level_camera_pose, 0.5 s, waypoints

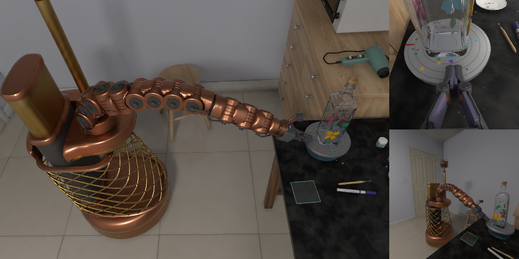R 385 1007 741, 87 49 -2, -3 0 -100, 0. Camera 1087, -5 78 63, 100 7 0
R596752435587549498497500400000

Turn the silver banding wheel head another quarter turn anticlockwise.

R600753426587550497497500400000
